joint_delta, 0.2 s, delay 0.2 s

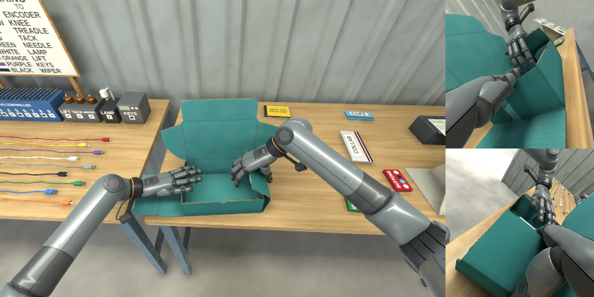R joints 33 40 -35 100 80 -77 -50, 527 -96 64, 0 0 -100, -5 100 0, 92, tips 17 -11 122, 28 97 125, 6 97 124, -18 102 120. L joints 0 36 -14 106 85 -53 -53, 503 144 13, 14 -42 -90, -46 77 -44, 27, tips 59 -103 74, 33 -140 100, 6 -152 102, -22 -142 99. Torso joints 651. Base. Head 0 46. Camera 128 0 627, 70 0 -72, 0 -100 0

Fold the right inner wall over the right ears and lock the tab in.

R515490504490510493505495t500506502i500500500m500500500r500496501 L504499492488494498502499t499500501i500500500m500500500r500502503
